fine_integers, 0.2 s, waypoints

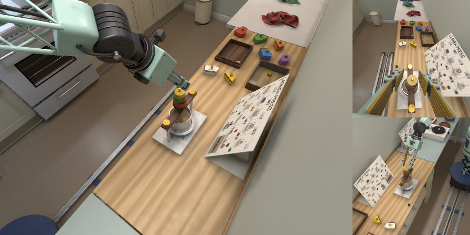R 969 641 1135, 37 44 -82, 76 -65 -1, 55. Base. Camera 1001 149 1626, -5 56 -83, 100 5 -3
96860,64103,113537,-25153,-11608,-7938,5495,0,0,0

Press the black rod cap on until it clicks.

97816,68511,111810,-25122,-11598,-8088,3894,6,8,1
